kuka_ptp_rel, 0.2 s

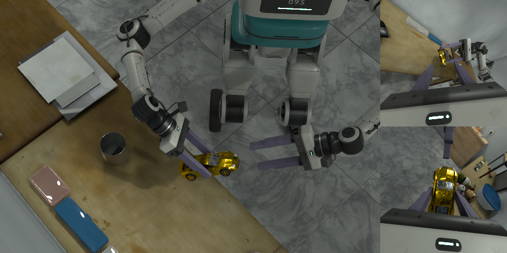R joints 56 54 -43 81 -73 68 -79, 595 -237 213, 36 71 -61, 91 -13 38, 72. L joints 89 22 -95 67 153 -43 172, 584 -97 267, 6 -92 -39, -41 -38 83, 66. Torso joints 316. Camera 1215 -264 1732, -44 -2 -90, -5 100 0

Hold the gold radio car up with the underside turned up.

R: PTP_REL {A1 -0.34, A2 -0.25, A3 0.33, A4 -0.19, A5 0.03, A6 0.52, A7 -1.03}
R: GRIP(61.9)
L: PTP_REL {A1 -0.11, A2 -0.70, A3 -0.41, A4 -0.90, A5 0.65, A6 0.04, A7 -0.10}
SET_torso({t1 3.6})
